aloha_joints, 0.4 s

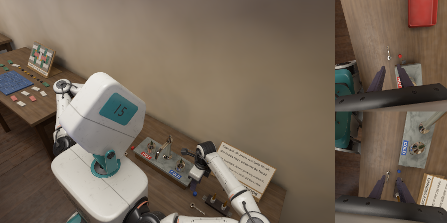R joints 125 57 -111 123 -69 88 -32, 364 -235 1015, 0 0 -100, 100 7 0, 42. L joints 125 56 -112 126 110 -86 -20, 350 224 1004, 1 0 -100, 100 7 1, 42. Torso joints 351. Base. Camera -149 -398 1886, 62 44 -65, 63 -77 7
[2.187, 0.981, -1.950, 2.203, 1.916, -1.497, -0.357, 0.33, 2.186, 0.994, -1.932, 2.138, -1.212, 1.538, -0.560, 0.33, 0.351, 0.000, 0.000, 0.000]

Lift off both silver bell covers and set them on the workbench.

[2.144, 0.706, -1.878, 1.957, 1.992, -1.492, -0.336, 0.57, 2.119, 0.674, -1.872, 1.889, -1.153, 1.499, -0.504, 0.57, 0.352, 0.000, 0.000, 0.000]
